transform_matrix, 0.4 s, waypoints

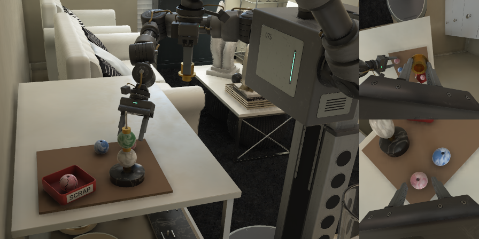R 551 -161 852, 36 46 -81, 79 -62 0, 62. L 455 62 1153, 0 1 -100, 44 90 0, 33. Base. Camera 852 989 1483, -34 -83 -43, -93 36 4
right matrix: 0.504 0.787 0.356 0.551 0.639 -0.617 0.459 -0.161 0.581 -0.004 -0.814 0.852; gripper: 0.062
left matrix: -0.898 0.439 -0.001 0.455 0.439 0.898 0.005 0.062 0.003 0.004 -1.000 1.153; gripper: 0.033
base: 0.000 0.000 0.000

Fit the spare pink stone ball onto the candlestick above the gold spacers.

right matrix: 0.504 0.788 0.355 0.561 0.644 -0.616 0.453 -0.148 0.576 0.000 -0.818 0.827
left gripper: 0.023
